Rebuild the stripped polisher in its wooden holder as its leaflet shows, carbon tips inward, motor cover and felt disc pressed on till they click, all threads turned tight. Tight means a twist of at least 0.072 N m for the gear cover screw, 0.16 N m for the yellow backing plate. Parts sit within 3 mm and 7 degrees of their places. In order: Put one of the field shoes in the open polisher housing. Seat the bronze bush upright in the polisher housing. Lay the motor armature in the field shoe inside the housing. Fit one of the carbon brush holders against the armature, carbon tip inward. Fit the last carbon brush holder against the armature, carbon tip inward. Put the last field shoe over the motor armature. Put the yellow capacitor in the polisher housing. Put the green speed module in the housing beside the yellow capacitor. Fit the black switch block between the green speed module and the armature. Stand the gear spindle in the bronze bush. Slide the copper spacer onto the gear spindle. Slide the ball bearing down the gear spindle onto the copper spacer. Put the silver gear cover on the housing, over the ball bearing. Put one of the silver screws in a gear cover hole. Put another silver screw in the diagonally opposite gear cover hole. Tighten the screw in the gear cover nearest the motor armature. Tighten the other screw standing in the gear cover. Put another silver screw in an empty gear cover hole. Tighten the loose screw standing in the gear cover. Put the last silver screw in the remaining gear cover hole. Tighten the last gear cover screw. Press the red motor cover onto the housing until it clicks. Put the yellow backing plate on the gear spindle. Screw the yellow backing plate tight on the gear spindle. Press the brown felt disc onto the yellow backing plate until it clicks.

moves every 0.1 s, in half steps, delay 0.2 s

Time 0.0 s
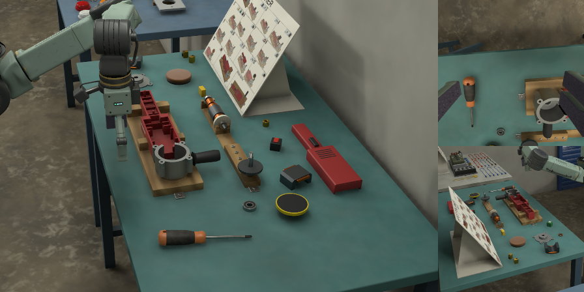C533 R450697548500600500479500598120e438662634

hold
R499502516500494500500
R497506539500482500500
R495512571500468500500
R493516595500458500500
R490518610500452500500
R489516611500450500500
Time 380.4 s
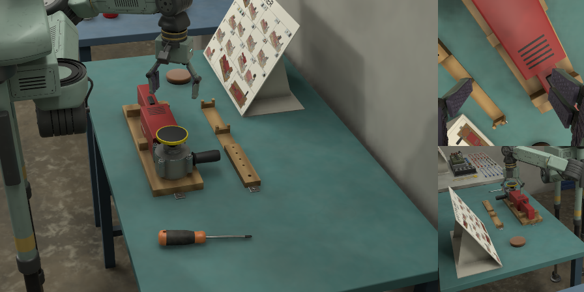C533 R475709630500600499404500529098e396671668

R499516608503496499500e473510496
R497520610e483524503
R500522607503498499500e487506498
R500526607503498499500e490490493
R500532607503496499500e497498498
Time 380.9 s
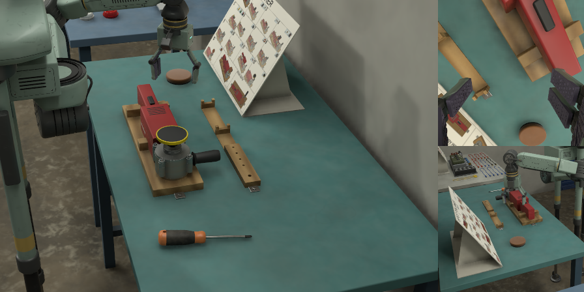C533 R474713658500600499404500527098e387673667

R499536604
R500540602
R500540602503498499500
R500542602503496499500
R501538598
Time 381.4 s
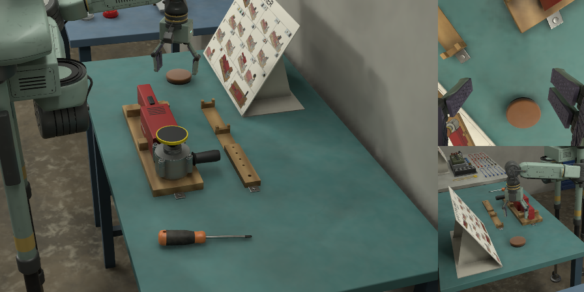C533 R473721685500600499403500525098e386676667

R501536588
R501528569503498499500
R502522550
R504512527
hold
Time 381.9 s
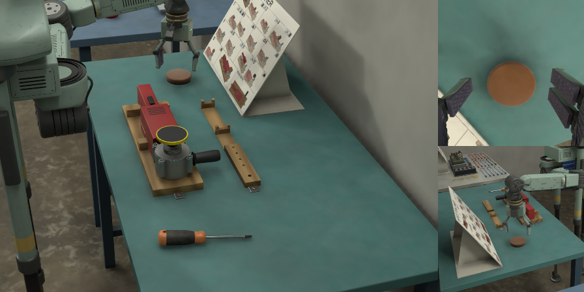C533 R473730708500600499403500523098e392682670

hold
hold
R502500501
hold
R503508499
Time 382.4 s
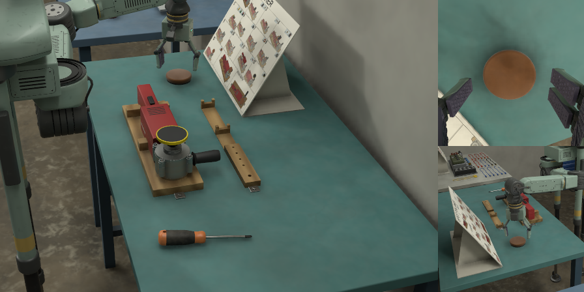C533 R473732712500600500403500523098e393683671

R503522499
R504530501
R504530501
R503524499
R498520499
R498512499
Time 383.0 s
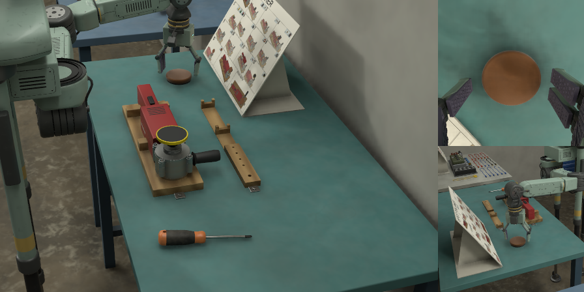C533 R474737712500600500403500523098e394685671

R500506500
hold
R500500500500500500468
hold
hold
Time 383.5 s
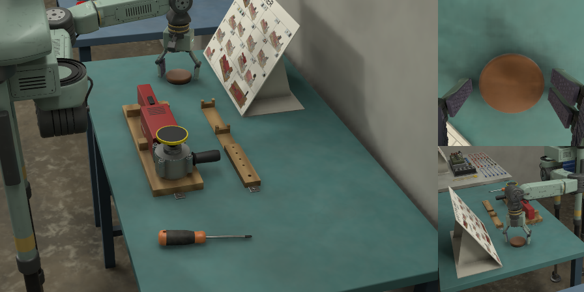C533 R474740712500600500403500523098e393687671

hold
hold
hold
hold
hold
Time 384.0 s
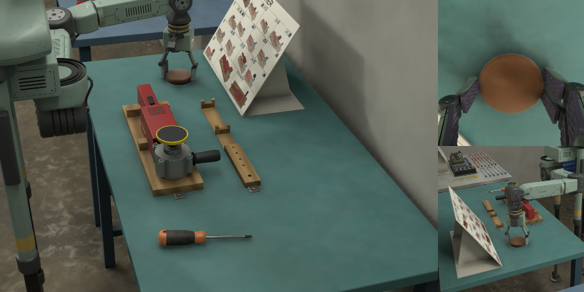C533 R474740712500600500403500523078e393687671

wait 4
R502504501
hold
hold
R500496500
R499486497
R499460480
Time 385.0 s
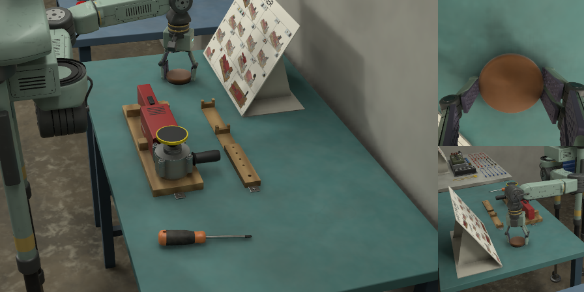C533 R474740712500600500403500523077e393687671

R502438455
R502436426
R502446405
R501454392
R501454389
